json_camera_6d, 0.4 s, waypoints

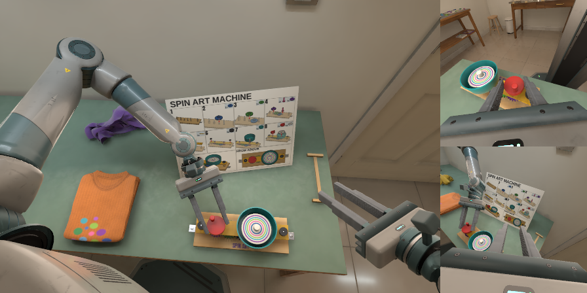R 254 106 553, -38 -34 86, 88 -41 22, 34. L -13 232 726, 35 93 13, -91 37 -20, 54. Base. Camera 832, -2 -51 -86
{"right": {"position": [0.254, 0.106, 0.553], "rotation": [-0.281, -0.845, -0.455, 0.882, -0.414, 0.223], "gripper": 0.034}, "left": {"position": [-0.013, 0.232, 0.726], "rotation": [0.233, 0.047, -0.971, -0.909, 0.367, -0.200], "gripper": 0.054}, "base": [0.000, 0.000, 0.000]}

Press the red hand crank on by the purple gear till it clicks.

{"right": {"position": [0.272, 0.091, 0.539], "rotation": [-0.244, -0.865, -0.438, 0.917, -0.353, 0.185], "gripper": 0.034}, "left": {"position": [-0.013, 0.233, 0.727], "rotation": [0.234, 0.047, -0.971, -0.908, 0.368, -0.201], "gripper": 0.044}, "base": [0.000, 0.000, -0.001]}
